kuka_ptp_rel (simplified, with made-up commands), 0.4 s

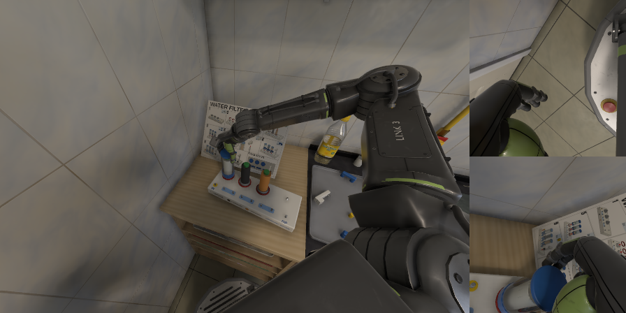R joints 113 47 -126 110 62 -47 66, 519 -198 1001, -1 -2 -100, 98 18 -1, 60, tips 16 9 125, 24 84 126, 6 84 125, -10 40 61, -21 40 56. L joints 23 28 -122 57 59 -36 102, 28 257 487, -76 -24 -61, -39 -59 71, 96, tips 15 12 123, 21 -106 124, 4 -106 125, -13 -107 122, -28 -104 102. Torso joints 475. Base. Head -25 45. Camera 96 -35 1446, 64 -30 -71, -42 -91 0

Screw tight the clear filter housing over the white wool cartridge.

R: PTP_REL {A1 -0.86, A2 2.29, A3 0.02, A4 -7.44, A5 28.76, A6 11.55, A7 -50.31}
R: GRIP(58.8)
R: SET_middle({middle_x 0.0, middle_y -1.1, middle_z 0.1})
R: SET_ring({ring_x 0.1, ring_y -0.5, ring_z 1.3})
L: PTP_REL {A1 0.02, A2 -0.01, A3 -0.01, A4 0.04, A5 -0.04, A6 -0.04, A7 0.07}
